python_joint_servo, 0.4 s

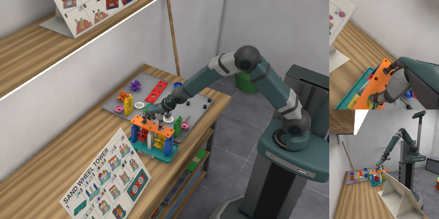R joints 74 39 103 1 11, 247 -582 161, 11 1 -99, 13 -99 1, 42, tips 16 7 125, 16 83 125, 6 45 62. Torso joints 674. Base. Camera 1226 146 1332, -62 -42 -66, -58 81 3
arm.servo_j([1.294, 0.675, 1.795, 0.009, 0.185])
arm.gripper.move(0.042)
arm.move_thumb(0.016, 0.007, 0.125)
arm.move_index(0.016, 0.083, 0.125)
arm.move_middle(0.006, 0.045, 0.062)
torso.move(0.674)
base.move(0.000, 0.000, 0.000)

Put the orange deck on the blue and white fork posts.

arm.servo_j([1.296, 0.684, 1.791, 0.003, 0.178])
arm.gripper.move(0.027)
arm.move_thumb(0.017, 0.025, 0.124)
arm.move_index(0.016, 0.066, 0.124)
